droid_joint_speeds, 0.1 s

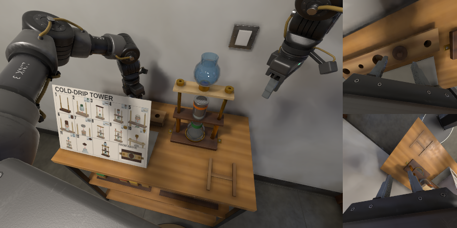R joints 120 6 -122 75 -71 36 95, 600 -122 348, 0 0 -100, -87 49 0, 42. L joints 96 36 -126 72 -61 14 -78, 598 396 113, 0 0 -100, -45 -89 0, 64. Torso joints 779. Base. Head 21 49. Camera 123 28 692, 61 23 -76, 36 -93 0

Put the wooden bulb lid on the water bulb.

[0.00, 0.00, 0.00, 0.00, 0.00, 0.00, 0.00, 0.62, -0.22, -0.06, -0.01, -0.20, 0.15, -0.03, -0.06, 0.62, 0.000, 0.000, 0.000, 0.00, 0.00, 0.00]
